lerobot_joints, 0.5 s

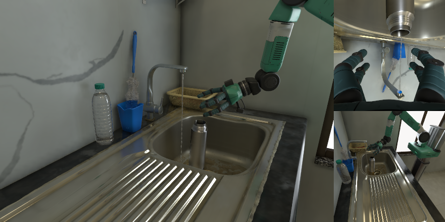R joints 22 52 121 -51 -61 -87, 641 -47 902, 82 41 -41, -47 88 -5, 99, tips 19 -58 147, 18 58 147, -18 59 147, -18 -59 147. Torso joints 801. Camera 306 794 1191, 48 -81 -33, -86 -51 0
{"j1.pos": 21.6, "j2.pos": 52.1, "j3.pos": 120.8, "j4.pos": -50.9, "j5.pos": -61.1, "j6.pos": -86.9, "grip.pos": 79, "thumb_x.pos": 18.7, "thumb_y.pos": -57.7, "thumb_z.pos": 146.6, "index_x.pos": 18.4, "index_y.pos": 57.6, "index_z.pos": 147.0, "middle_x.pos": -18.4, "middle_y.pos": 58.5, "middle_z.pos": 146.6, "ring_x.pos": -18.4, "ring_y.pos": -58.6, "ring_z.pos": 146.9, "t1.pos": 800.7}

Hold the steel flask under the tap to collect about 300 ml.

{"j1.pos": 21.8, "j2.pos": 55.9, "j3.pos": 125.4, "j4.pos": -48.2, "j5.pos": -66.6, "j6.pos": -93.9, "grip.pos": 79, "thumb_x.pos": 18.7, "thumb_y.pos": -57.8, "thumb_z.pos": 146.6, "index_x.pos": 18.4, "index_y.pos": 57.3, "index_z.pos": 147.0, "middle_x.pos": -18.4, "middle_y.pos": 58.3, "middle_z.pos": 147.0, "ring_x.pos": -18.4, "ring_y.pos": -58.5, "ring_z.pos": 147.0, "t1.pos": 800.7}
